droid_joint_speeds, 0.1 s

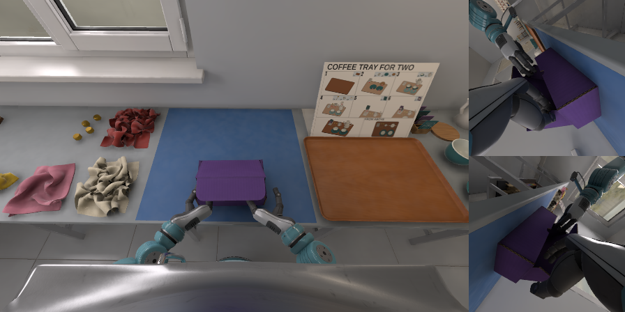R joints -29 7 -15 109 -64 20 -21, 351 -93 880, 99 -3 -16, 4 100 8, 56, tips 15 11 124, 21 82 126, 4 82 125. L joints -9 36 -48 108 -112 -24 47, 362 107 878, 99 6 -16, -8 99 -9, 0, tips 14 -39 123, 20 -50 124, 4 -52 124. Torso joints 383. Base. Head 0 56. Camera 116 0 1427, 56 0 -83, 0 -100 0

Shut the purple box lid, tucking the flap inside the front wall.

[-0.05, 0.93, 0.02, 0.37, 0.09, -0.38, 0.84, 0.41, 0.000, 0.000, 0.000, 0.000, 0.000, 0.000, 0.000, 0.000, 0.000, 0.01, -0.02, 0.01, -0.02, 0.01, 0.02, -0.01, 1.00, 0.000, 0.000, 0.000, 0.000, 0.000, 0.000, 0.000, 0.000, 0.000, 0.002, 0.000, 0.000, 0.00, 0.00, 0.00]
